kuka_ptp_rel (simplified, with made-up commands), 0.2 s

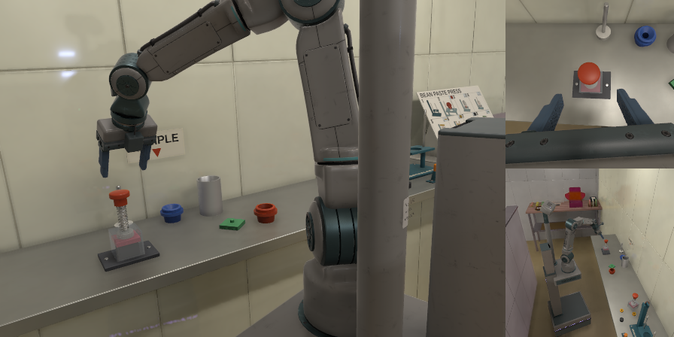R joints 44 8 73 112 -36 45 -124, 530 141 239, 51 -7 -86, -14 -99 0, 76. Torso joints 528. Base. Camera -257 528 423, 69 -69 -24, -72 -70 -6

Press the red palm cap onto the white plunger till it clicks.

PTP_REL {A1 4.41, A2 -4.08, A3 2.43, A4 0.23, A5 6.16, A6 -0.73, A7 -4.74}
